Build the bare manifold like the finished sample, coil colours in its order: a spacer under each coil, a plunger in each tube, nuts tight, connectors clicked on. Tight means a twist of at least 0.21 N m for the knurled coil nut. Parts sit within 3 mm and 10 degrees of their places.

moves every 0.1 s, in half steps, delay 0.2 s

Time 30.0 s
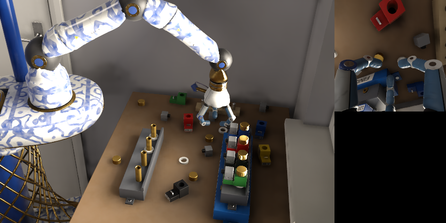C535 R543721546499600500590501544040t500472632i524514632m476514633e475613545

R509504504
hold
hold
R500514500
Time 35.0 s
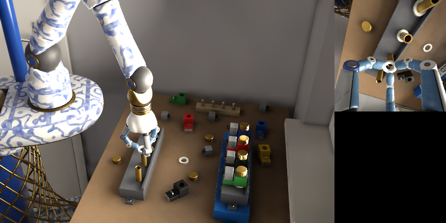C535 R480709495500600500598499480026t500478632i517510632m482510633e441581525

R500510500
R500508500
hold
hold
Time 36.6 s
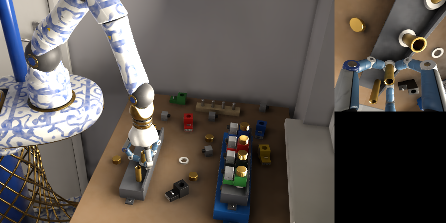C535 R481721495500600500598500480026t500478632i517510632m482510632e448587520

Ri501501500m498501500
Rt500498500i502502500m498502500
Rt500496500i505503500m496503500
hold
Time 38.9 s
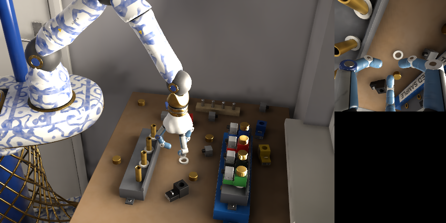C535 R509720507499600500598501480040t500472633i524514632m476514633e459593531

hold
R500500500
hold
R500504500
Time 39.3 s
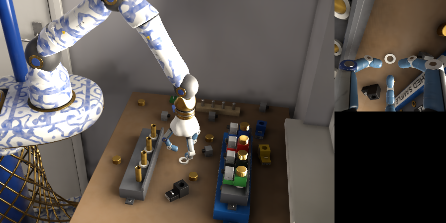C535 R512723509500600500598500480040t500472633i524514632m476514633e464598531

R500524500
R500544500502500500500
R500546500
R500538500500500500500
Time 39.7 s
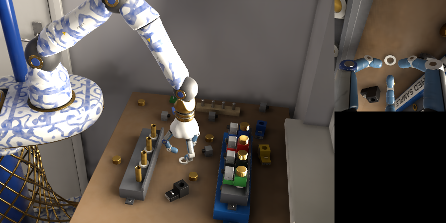C535 R512727509500600500598500480040t500472633i524514632m476514633e465599531

R500522502
hold
R498500500
hold
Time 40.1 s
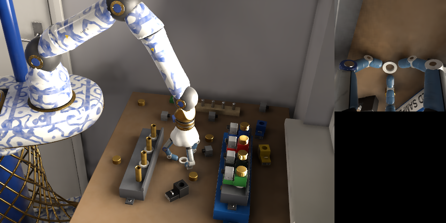C535 R513734509500600500598500480040t500472633i524514632m476514633e468605529

Rt500504500i498499500m502499500
Rt500506500i496498500m504497500
hold
Ri496498500m504498500
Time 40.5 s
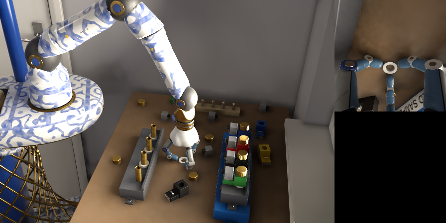C535 R512734509500600500598500480038t500474633i524513632m476514632e468604529

Rt500502500i496498500m504498500
Rt500502500i496498500m504498500
Rt500503500i496498500m504498500
Rt500499500i500500501m501500500
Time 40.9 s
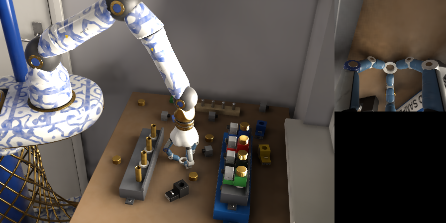C535 R512734509500600500598500480028t500479633i519511632m481511633e468604529

R500500500t500501498i497498498m503498498
Rt500502498i495497497m505497497
R500496500i496498497
R498478499t500503499i495497498
R492456494
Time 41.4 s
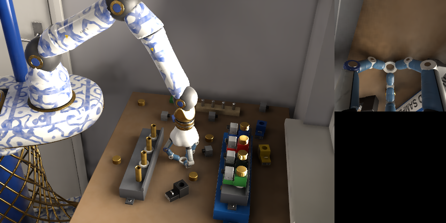C535 R512733509500600500598500480026t500479632i518510632m482510632e468604529

R474434478
R454422458
R438426442i496497497
R427438432
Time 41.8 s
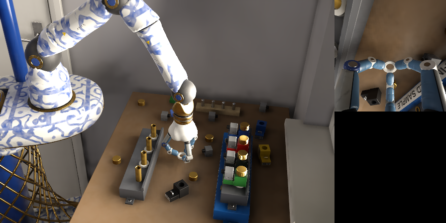C535 R510725507501600500598499480025t500479633i517510633m482510632e464598529

R419452426
R415460425
R415470425
R422480429
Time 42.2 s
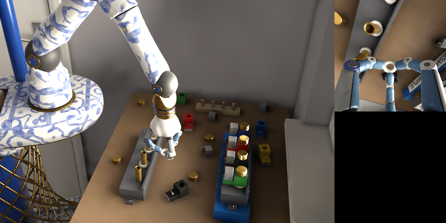C535 R495712494501600500598499480025t500479633i517510633m482510632e450587524

R440494445
R460506465
R483506484
R495502495
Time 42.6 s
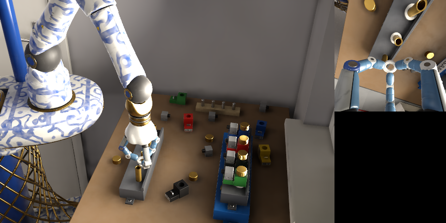C535 R479707479501600501598499480025t500479633i517510633m482510632e441583518

R500500500
hold
hold
R502504500
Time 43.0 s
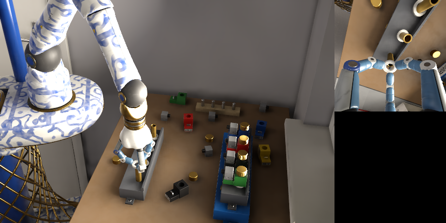C535 R477708477500600500598500480025t500479633i517510633m482510632e440583517

R502508500
R502510500
R502510500
R500510500
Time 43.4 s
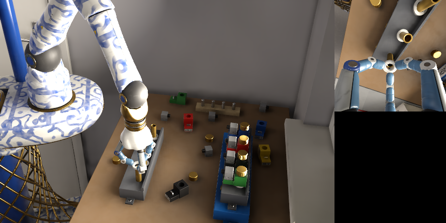C535 R477709477500600500598500480025t500479633i517510633m482510632e441584516

R500508500
hold
hold
R500500500
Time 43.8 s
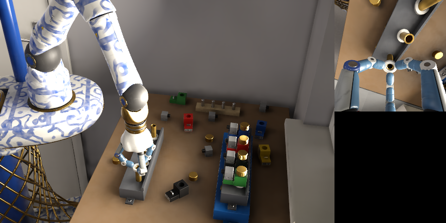C535 R477711477500600500598500480025t500479633i517510632m482510632e442585515

Rt500504498i497496498m505499498
R500504500
R500520500
R500538500
R500544500
R500538500
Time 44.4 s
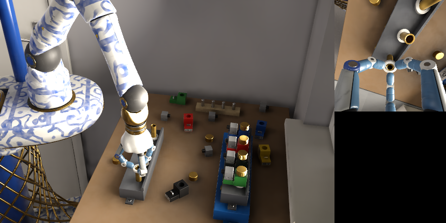C535 R477713477500600500598500480025t500479633i518509633m483510633e443586514

R500522500
hold
R500500500i495498498m504497498
hold
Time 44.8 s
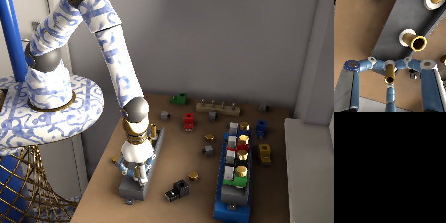C535 R477721477500600500598500480025t500479633i518509633m483511633e447590511

Rt500503498i496499498m503498498
Rt500501499i499499499m501499499
Rt500499500i501500500m500501500
Rt500498500i502501500m499501500
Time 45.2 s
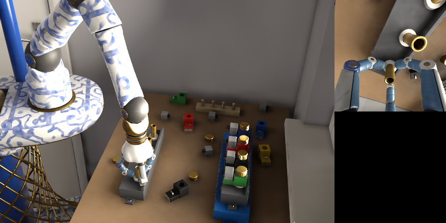C535 R477721477500600500598500480025t500479633i518509633m483510633e447590511

R500496500t500497500i502501500m498502500
R500482500t500495500i505504500m494503500
R500462500m495502500
R500442500i503503500
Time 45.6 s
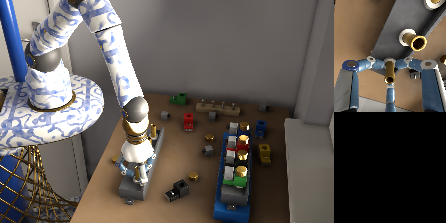C535 R477720477500600500598500480029t500477633i520510633m482512633e446590511

R500432500
R500440500
R500456500
R500478500
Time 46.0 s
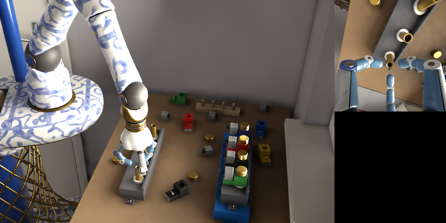C535 R477708477501600500598499480037t500473632i523513633m477513633e441584516

R500492500
hold
hold
hold
Rt500494506i505504506m494503506
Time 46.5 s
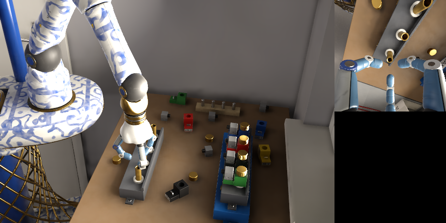C535 R477704477500600500598500480037t500473632i523513633m477513633e438582518

Rt500477514i520512514m479512514
Rt500463515i533519515m467519515
Rt500455508i538522508m462522508
hold
Rt500480498i518511498m482510498
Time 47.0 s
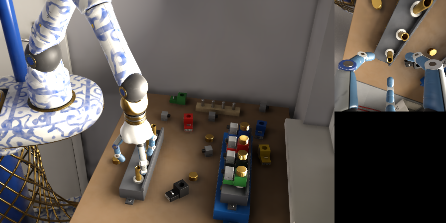C535 R477704477500600500598500480093t500445648i547527648m453527648e439582518

Ri509505498m491505498
hold
Rt500501500i501500500m500500499
R506500507t500512500i495497500m505497500
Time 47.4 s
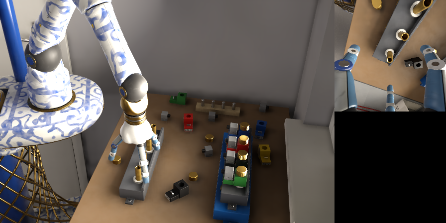C535 R477704477500600500598500480142t500418647i570541647m430540647e439582518

R517500518500498500500t500513500i490494500m510494500
R526500528t500511500m510494500
R532500535500496500500t500507499i491495499m510494499
R538500542500496500500t500505500i491495500m510494500
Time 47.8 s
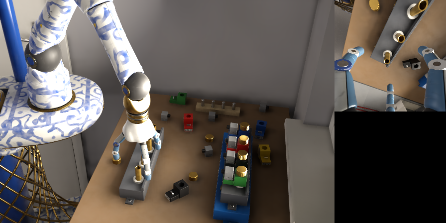C535 R480704480500600500598500481129t500430647i563537647m437536647e439582519

R544500551500494500500t500504500i490494500m510494500
R549502555500492500500t500505500i490494500m511494500
R551502555500492500500t500507500i490494500m511494500
R552502557500492500500t500508500i490494500m511494500
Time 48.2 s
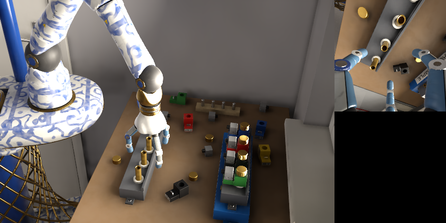C535 R488704489500600500599500484107t500436647i553530647m449529647e442582523

R552502557500492500500t500508500i490494500m511494500
R552502557500492500500t500508500i490494500m510494500
R551502555502492500500t500508500i490494500m510494500
R552502557501490498500t500508500i490495500m504497500
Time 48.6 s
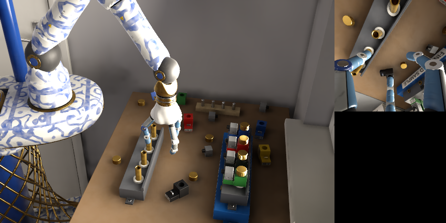C535 R499705501499600500599501490082t500445647i541524647m461522647e447584528

R552502557500490498500t500510500i495498500m504497500
R552502557500492500500t500512500i496498500m503499500
R552504557500492500500t500505500m501500500
R551504555500490498500t500503499i493496498m507496498
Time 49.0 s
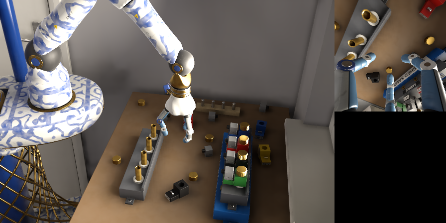C535 R510705513500600500600500497063t500456647i532519647m468518647e453587533

R549504555500490498500t500503500i499499500m501500500
R551504555502490500500t500503499i498499499m502499499
R552506557502492500500t500506499i495497499m504497499
R552506557500492498500t500501500i501501500m499500500
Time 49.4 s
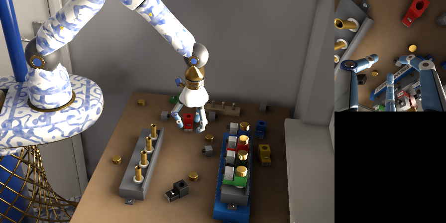C535 R521706525500600499600500503053t500462647i528516646m472516646e458591538

R552504557500490498500t500503500i498499500m502498500
R551504555500490500500t500500501i504502501m496502501
R551506555500492500500m497502501
R552508557501492498500
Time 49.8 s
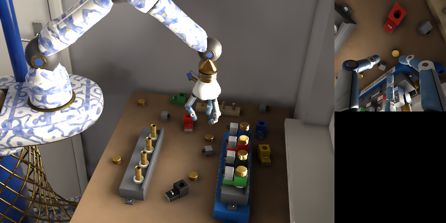C535 R534707539499600500599501511049t500466646i527516646m473515646e466599544

R551508555501492498500
R551508553500494498500
R549508554500494500500
R543508549502494500500
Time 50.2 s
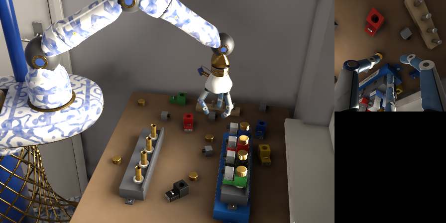C535 R543709549499600500599501516053t500465647i529517646m470517647e471606548

R537508540501496498500
R531506533500496498500
R525504527
R517504516
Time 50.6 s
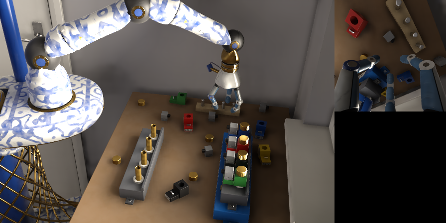C535 R552710559499600500598501519053t500465647i529517646m470517647e477616553

hold
R500500502
hold
hold
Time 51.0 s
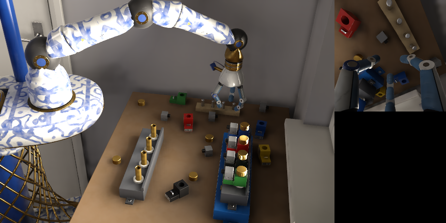C535 R555711562499600499598501520053t500465647i529517647m470517647e479621555

B503499500
B509495500
B518490500
B525486500
B531483500
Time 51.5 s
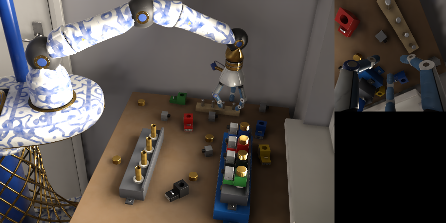C535 R556711561500600499598500520053t500465647i529517647m470517647e480621554

B535480500
B535480500
B533481500
B528485500
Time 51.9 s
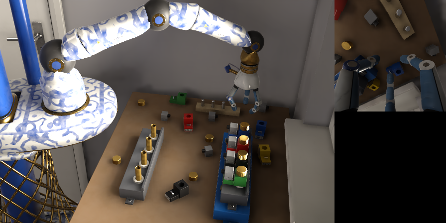C535 R570711556500600500598500520053t500465647i529517646m470517647e493621549

B522488501
B513493500
hold
hold
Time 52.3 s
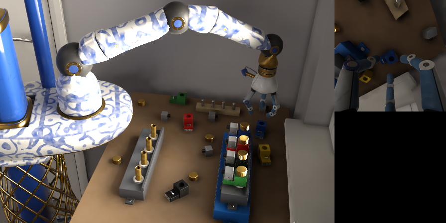C535 R583711551499600500598501520053t500465647i529517647m470517647e506621544

hold
hold
hold
hold
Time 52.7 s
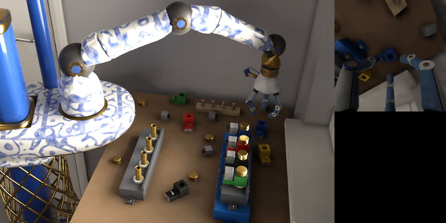C535 R584711551500600500598500520053t500465647i529517646m470517647e508621543

R502518500
R506532499
R506524499
R502508500
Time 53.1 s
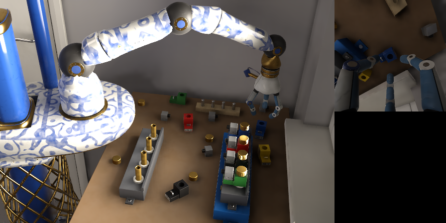C535 R584714550499600500598501520053t500465647i529517647m470517647e508624544

R500500500501500498500
hold
hold
R499512502
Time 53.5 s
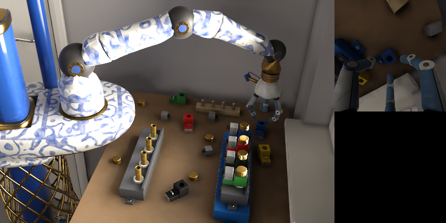C535 R585716550500600500598500520053t500465647i529517647m470517647e509624543

R497528505500502500500
R497538505
R499540502500502500500
R500534500
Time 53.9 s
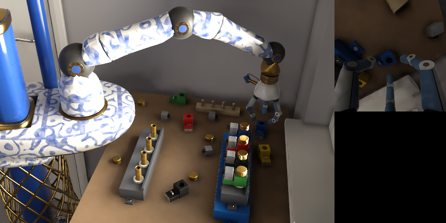C535 R584719551500600500598500520053t500465647i529517646m470517647e509625544

R500522500
R500512500
hold
hold
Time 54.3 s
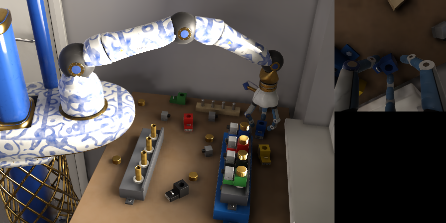C535 R584726551500600500598500519053t500465647i529517647m470517647e510629544

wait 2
Rt500503500i498499500m502499500
Rt500505500i496498500m504498500
Rt500505500
Rt500505500i496498500m504498500
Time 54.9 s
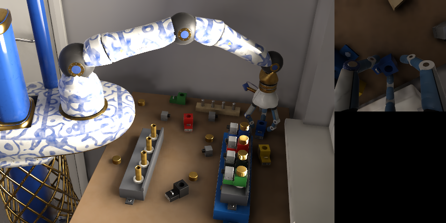C535 R584726551500600500598500519051t500467647i529517646m471517647e510630544

Rt500505500i496498500m504498500
Rt500505500i496498500m504498500
Rt500505500i496497500m504498500
Rt500500499i496497500m499500500
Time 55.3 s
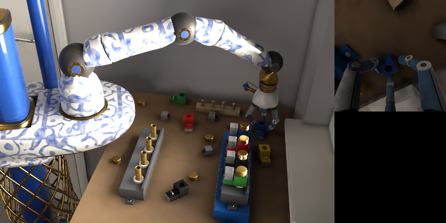C535 R584726551500600500598500519040t500473647i524514646m475515647e510630544

Ri496497500
Rt500499499i496498500m499499499
Ri496498500m500499500
Rt500499500i496498500
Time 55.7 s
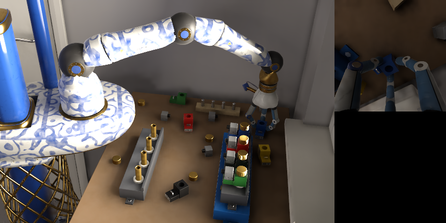C535 R584726551500600500598500519037t500473646i520511647m475515647e510629544

Ri496498500
Rt500501500i499499499m502499499
Rt500506498i493496496m508496497
Rt500508498i491495495m510494496
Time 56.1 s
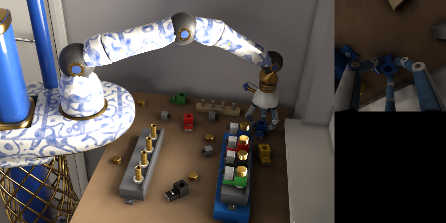C535 R584726551500600500598500519035t500472646i516509647m475515647e510630544

R500496500t500508497m510494496
R498476499500504500500t500509497i490494495m511493496
R491454496500512500500t500510496i488493493m513492494
R472438487500526502500i489494494m513491494
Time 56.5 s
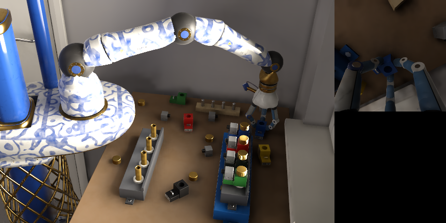C535 R584726551500600500598500519030t500474646i514508645m477514646e510629544

R453432477499542502500t500511496i488494494m514490494
R435434465499552502500t500513495i488493493m516489492
R424444462499556504500t500515494i486492492m518488491
R419454459499556504500
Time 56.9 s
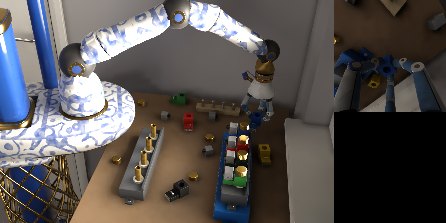C535 R578713548500600500600500496028t500475646i513507644m478514646e506617544

R417462457499554504500m517487491
R414466456499554504500
R411470453499554504500
R412474454499554504500
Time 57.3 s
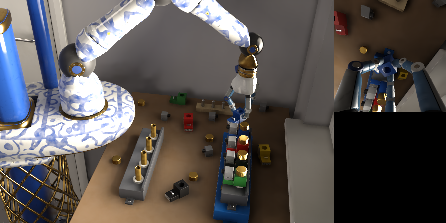C535 R560704539499600500590501457027t500475646i512507644m478514646e494598542

R409478453497554505500
R407482452497552505500
R407488452499548504500
R407494452499546504500
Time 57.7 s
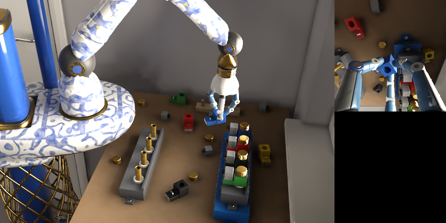C535 R542699529497600501567502426027t500475646i512507644m478513646e482586541

R412498454497542505500i487493493m517486491
R431502464497532505500
R452506475499520504500
R476504486
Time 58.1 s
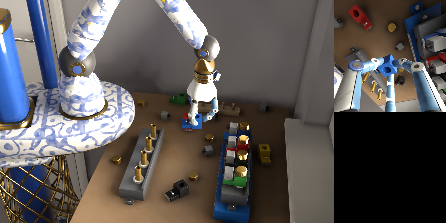C535 R523698520496600501541502409027t500475646i512507644m478513646e471578538

R493500496
R498500500
hold
hold
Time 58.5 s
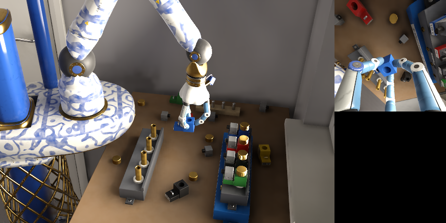C535 R518698517495600501535503406027t500475646i512507644m478513646e468577537

B495503500
Rt500515493m517485490 B485508500
B474514500
Ri488493494 B466518500
